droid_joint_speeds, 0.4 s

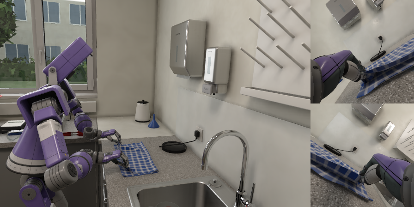R joints 31 49 -77 128 -52 -76 94, 389 -123 955, 68 0 -73, 73 0 68, 0, tips 12 43 124, 21 50 125, 2 49 126, -13 49 122. L joints 38 70 -84 126 -54 -67 116, 396 236 953, 68 0 -73, -73 -1 -68, 0, tips 15 -42 125, 23 -52 126, 6 -49 126, -13 -49 122. Torso joints 521. Camera 220 -1231 1524, 28 94 -19, 96 -28 4

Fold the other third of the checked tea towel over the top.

[0.02, 0.01, 0.02, 0.01, 0.04, 0.02, -0.01, 0.60, -0.002, -0.098, 0.018, 0.002, 0.075, 0.006, -0.001, 0.061, 0.004, 0.001, 0.043, -0.003, 0.02, 0.01, 0.02, 0.00, 0.04, 0.03, -0.01, 0.61, -0.005, 0.093, 0.017, 0.000, -0.073, 0.007, 0.001, -0.062, 0.002, 0.001, -0.043, -0.003, 0.000]
